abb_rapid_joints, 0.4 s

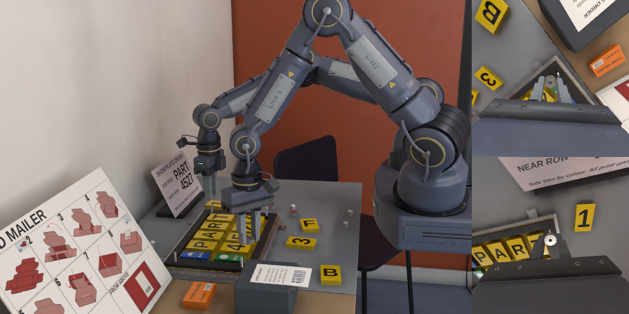R joints -2 74 24 52 -47 68 -138, 629 -59 878, 0 0 -100, -14 -99 0, 23. L joints -22 46 -37 106 10 34 121, 454 239 893, -1 0 -100, 71 70 0, 24. Torso joints 575. Base. Camera 202 1341 1413, 23 -93 -28, -97 -23 -4
T_ROB_R: MoveAbsJ [-2.4,74.1,24.3,52.0,-47.2,68.4,-138.4], vmax, fine, tool0;
T_ROB_R: g_MoveTo 23.3;
T_ROB_L: MoveAbsJ [-21.9,45.9,-37.0,105.5,9.8,33.6,121.3], vmax, fine, tool0;
T_ROB_L: g_MoveTo 23.5;
Set_torso [574.9];
Set_base [0.0,0.0,0.0];

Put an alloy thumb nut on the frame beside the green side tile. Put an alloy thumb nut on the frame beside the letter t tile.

T_ROB_R: MoveAbsJ [-2.2,75.1,24.6,51.7,-47.9,67.8,-138.3], vmax, fine, tool0;
T_ROB_R: g_MoveTo 0.3;
T_ROB_L: MoveAbsJ [-17.6,49.6,-35.7,102.0,12.2,32.1,121.6], vmax, fine, tool0;
T_ROB_L: g_MoveTo 0.0;
Set_base [-0.1,0.0,0.0];
